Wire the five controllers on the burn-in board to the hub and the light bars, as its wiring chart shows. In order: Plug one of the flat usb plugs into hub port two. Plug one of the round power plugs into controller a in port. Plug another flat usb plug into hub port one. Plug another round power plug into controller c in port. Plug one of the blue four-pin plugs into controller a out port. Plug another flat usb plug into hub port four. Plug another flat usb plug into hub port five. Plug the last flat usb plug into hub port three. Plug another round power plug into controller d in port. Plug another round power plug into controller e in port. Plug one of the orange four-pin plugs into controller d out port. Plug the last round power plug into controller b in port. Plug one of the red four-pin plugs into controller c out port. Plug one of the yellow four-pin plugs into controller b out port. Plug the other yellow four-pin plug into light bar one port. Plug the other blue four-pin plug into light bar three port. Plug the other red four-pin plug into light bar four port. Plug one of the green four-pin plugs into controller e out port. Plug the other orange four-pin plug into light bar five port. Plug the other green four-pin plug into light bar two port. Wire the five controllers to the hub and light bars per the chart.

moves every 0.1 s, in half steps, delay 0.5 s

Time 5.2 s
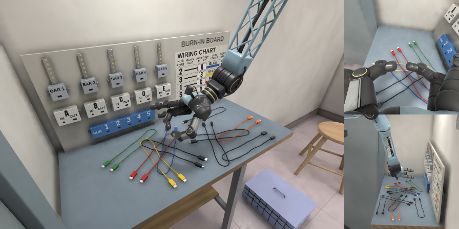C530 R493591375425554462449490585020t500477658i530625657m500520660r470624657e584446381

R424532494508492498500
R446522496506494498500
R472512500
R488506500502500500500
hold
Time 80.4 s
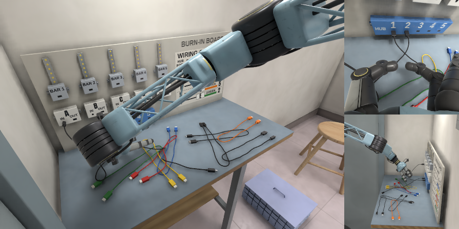C530 R446607379483565574594489531016t500479658i530625657m500519660r470625657e554511365

R568504488500560498500e462490486
R568502488500560496500e458472490
R568502488500562496500e462462494
R568504490500562498500e470460498
R568502492498560498500e478462502
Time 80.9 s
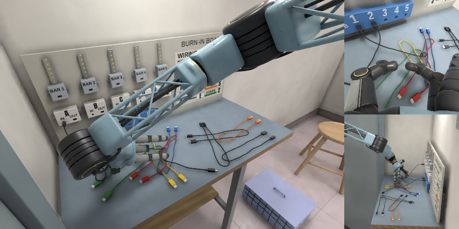C530 R463608373517565574599489488016t500479658i530625657m500519660r470625657e548512362

R568502490498560498500e488462506
R568502490498562498500e490462508
R568502490498562498500e498460512
R570502492496562498500e508458516
R572502492496562500500e512456520
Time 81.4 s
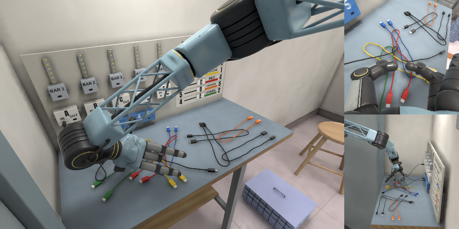C530 R482609370553564555578488438016t500479658i530625657m500519660r470625657e540506360

R572502494498562500500e532468526
R572504494498560500500e558494532
R570504494496558500500
R566504494496554500500
R554502496498544500500
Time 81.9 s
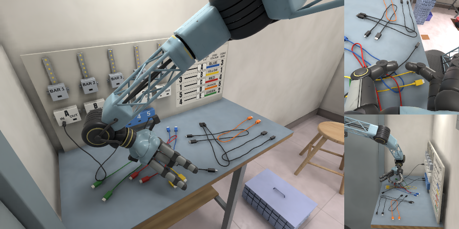C530 R502610366575563519534487407016t500479658i530625657m500519660r470625657e539495363

R538502498498532500500
R522500498498520498500
R510500498500510498500
R504500500500504500500
hold
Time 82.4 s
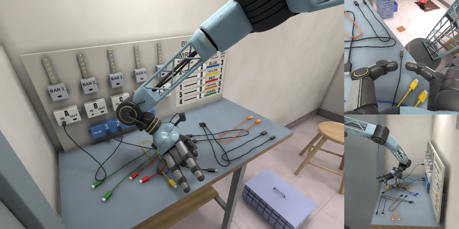C530 R520611364575563480485486402016t500479658i530625657m500519660r470625657e555492372

R500500500
hold
hold
hold
R508510498500498500500
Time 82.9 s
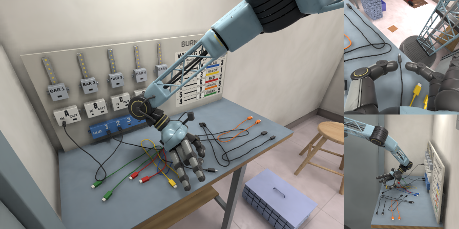C530 R524611363572563470472486405016t500479658i530625657m500519660r470625657e563493374

R514520494
R520530490500496500500
R522534490
R518532492500498500500
R512524496500498500500
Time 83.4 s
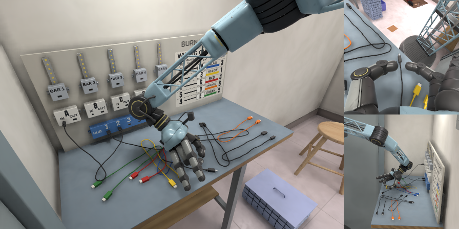C530 R524611363572563470473486405016t500479658i530625657m500519660r470625657e563493374

R506520498
R504516498
R502510500
hold
R500502500
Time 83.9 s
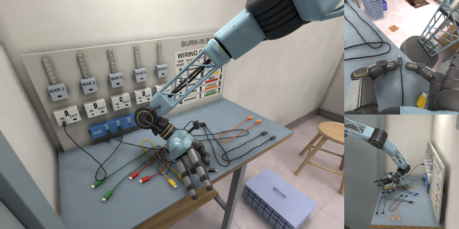C530 R529619361573563471475485404016t500479658i530625657m500519660r470625657e564497374

Rt500499500
hold
hold
R502502498
R504502498
Rt500499501
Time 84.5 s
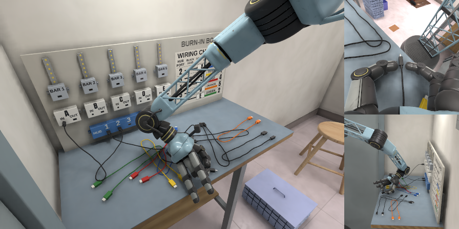C530 R530622361573563472475486404016t500480658i530625657m500519660r470625657e564499373

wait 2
Rt500503501m500496500
Rt500504501m500495500
Rm500495500
R502502498t500504500m500494499
Rt500504500m500494500
Rt500499500m500499500
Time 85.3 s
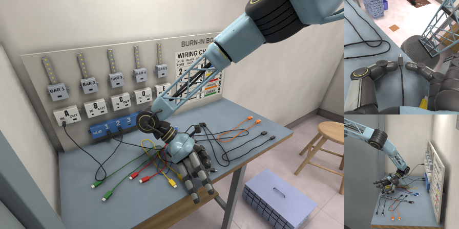C530 R530622360573563472476486404016t500479657i530625657m500519660r470625657e564499373

Rt500506496i500498502m500488493r500498501
Rt500514490i500495504m500476482r500495504
Rt500521486i500492507m500469475r500492506
Rt500520486i500492506m500470477r500492506
R500498500t500522486i500492506m500469477r500492506
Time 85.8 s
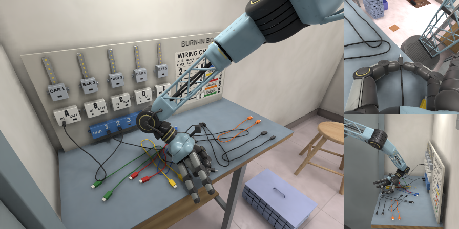C530 R530622360573563472475486404006t500483658i530625657m500512661r470625657e564499373

R500494500i500492506r500492505
R498488500t500520486i500492505m500470478r500492505
R494480500t500517488i500492505m500474482r500492505e506492504
R490472502500494500500t500514491i500492505m500478486r500492505
R486462502500486500500t500510493i500492505m500483490r500492505
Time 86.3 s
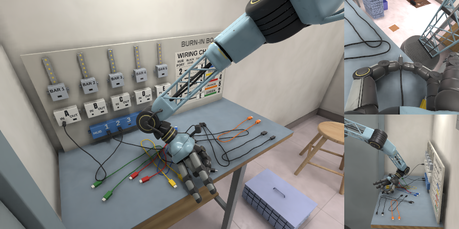C530 R530622360573563472475486404004t500484658i530616664m500511659r470616664e564499373

R480448504500474500500t500510494i500492505m500484491r500492504
R474434504500460500500i500495502r500491504
R470426506500450500500i500499500r500492504
R468420506500444498500t500511493m500482489r500496502
R468416508500440498500t500513491i500498501m500479486e456422492
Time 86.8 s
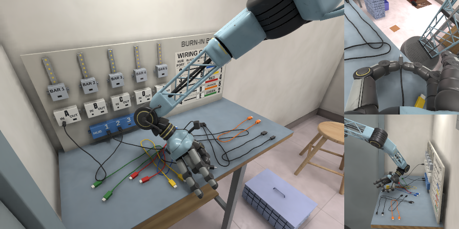C530 R529617361573563474479486403004t500484658i530605672m500511660r470604671e565497374

R468416508500440498500t500511493i500496501m500483489r500499500e466420492
R464424512500440498500t500513491i500497501m500479486e464426488
R454438518498442498500t500515490i500497501m500476484r500501500
R440454526496442496500t500513491i500498501m500479487r500501500
R428470536496444494500t500515490m500476484
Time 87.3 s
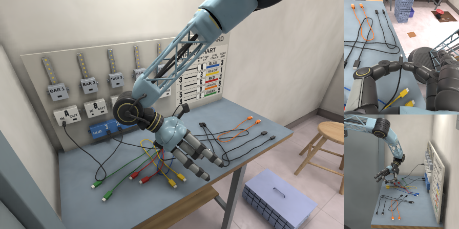C530 R522598363577563507520486403003t500484658i530599675m500511660r470594676e555480374

R420484542496444494500t500517488i500499500m500474481
R414490546494444494500t500519486m500471478
R412494546494444492500t500521484i500501500m500468475
R414494548496444492500e472484482
R412496548498442492500t500523484m500467474
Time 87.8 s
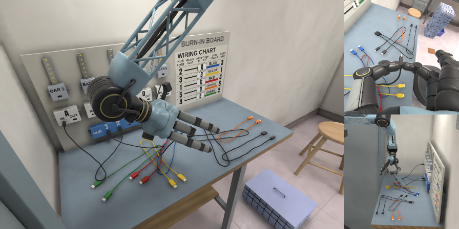C530 R509582369563563545568482429003t500484658i530594676m500511660r470594676e545461370

R414496550498442492500
R414494550498442492500
R412494550500442492500
R416496550502444492500
R420498550502446494500
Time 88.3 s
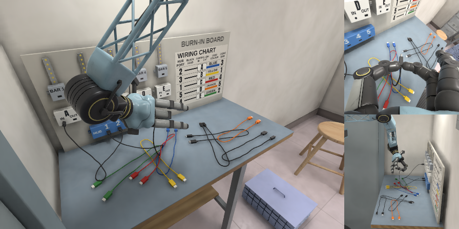C530 R485579382539562569592473472003t500484658i530595676m500511660r470594676e535455364

R428504548500454494500
R442512544500464496500
R456522538502476500500
R472528534500488502500
R484526528500496502500e502534506
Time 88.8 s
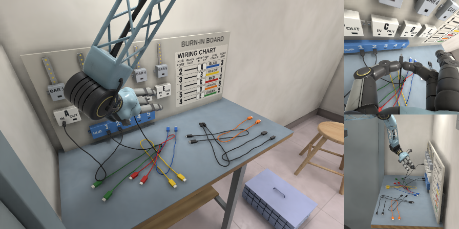C530 R460578395505560580591464521003t500485659i530595677m500511661r470594677e530449360

R490518522
R496512512
R496504506t500520486i500498500m500470478r500498501
Rt500516488i500496502m500474482r500494502
R500500502500498500500t500513491i500494502m500479487r500493503
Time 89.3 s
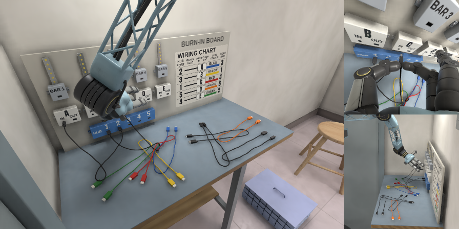C530 R447582405488559580582461541003t500485659i530595677m500511661r470594677e529452360

Rt500511492i500496501m500482489r500497501
Ri500500499r500502499
Ri500504499r500504498
R500500500500498498500
R500500502498494496500i500503499r500503499
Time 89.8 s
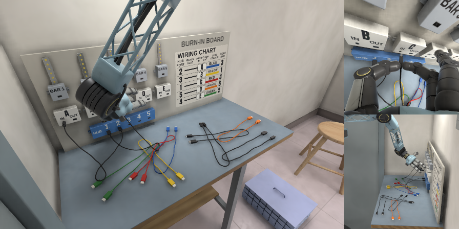C530 R446585408488559580582461542003t500485659i530592678m500511661r470591678e529456360

R500500504498492494500
R500500506498490492500
R498500506500492494500
R496498506500496498500t500512492i500501499m500481488r500501500
R496498506t500511493m500483490
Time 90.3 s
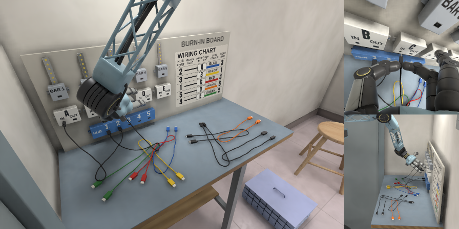C530 R446585408487559580581460543003t500485658i530593677m500511661r470592677e529455360

R496498506
R498500506
R496500508
R496500508502502498500t500513491m500479487
Rt500516489m500476484
